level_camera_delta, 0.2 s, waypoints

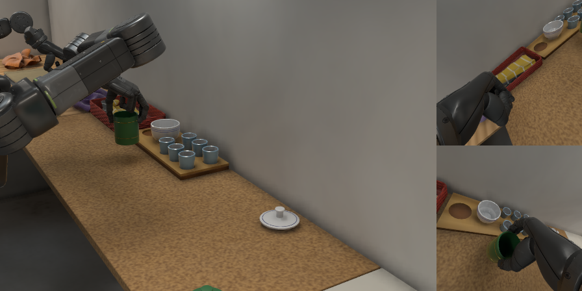R -253 476 1474, 0 100 4, 99 0 11, 61, tips 14 6 124, 23 82 125, 6 82 125, -10 42 56, -22 42 51. L -505 450 1773, 4 99 -10, -94 0 -34, 0, tips 21 -44 81, 17 -48 125, 6 -43 74, -10 -40 66, -22 -39 60. Base. Camera 602, 0 35 94, 100 0 0

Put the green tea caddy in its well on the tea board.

R485501544501496500485t501519499i499491499m500491499r500500500l501499501 L500500500t500500500i500500500m500500500r500500500l500500500 B500500500
